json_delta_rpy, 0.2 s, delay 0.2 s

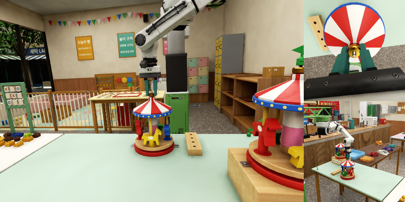R 592 -126 270, 0 0 -100, 3 -100 0, 27. Base. Camera 1335 -18 382, -97 -14 -20, -13 99 -5

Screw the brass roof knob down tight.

{"arm": {"rotation": {"roll": -0.1, "pitch": -0.2, "yaw": -24.2}, "grip": 0.00}}
